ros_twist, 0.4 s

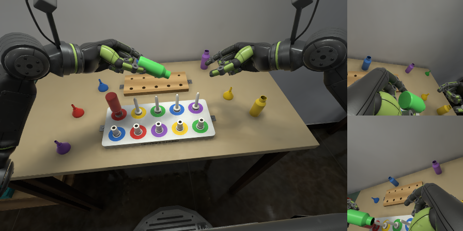R 450 -147 212, -3 90 -42, 96 -9 -27, 36, tips 15 12 125, 15 82 126, 7 44 73, -10 41 64, -22 40 58. L 458 35 227, -14 -89 -43, -98 9 15, 16, tips 15 -25 124, 16 -68 125, 7 -44 64, -10 -41 57, -21 -41 51. Base. Camera 96 -8 485, 60 -6 -80, -10 -99 0

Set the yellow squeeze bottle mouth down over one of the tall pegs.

right_twist: {linear: {x: -0.006, y: -0.139, z: -0.036}, angular: {x: -0.67, y: -0.06, z: 0.05}}
right_gripper: {position: 0.036}
right_thumb: {thumb_x: 0.000, thumb_y: 0.000, thumb_z: 0.000}
right_index: {index_x: 0.000, index_y: 0.000, index_z: 0.000}
right_middle: {middle_x: 0.000, middle_y: 0.000, middle_z: 0.000}
right_ring: {ring_x: 0.000, ring_y: 0.000, ring_z: 0.004}
right_little: {little_x: 0.003, little_y: -0.001, little_z: 0.004}
left_twist: {linear: {x: 0.009, y: -0.016, z: -0.014}, angular: {x: 0.56, y: -0.27, z: -0.29}}
left_gripper: {position: 0.001}
left_thumb: {thumb_x: 0.000, thumb_y: 0.000, thumb_z: 0.000}
left_index: {index_x: 0.000, index_y: 0.000, index_z: 0.000}
left_middle: {middle_x: 0.000, middle_y: 0.000, middle_z: 0.000}
left_ring: {ring_x: 0.001, ring_y: -0.003, ring_z: -0.004}
left_little: {little_x: -0.002, little_y: -0.004, little_z: -0.001}
cmd_vel: {linear: {x: 0.000, y: 0.000}, angular: {z: 0.000}}
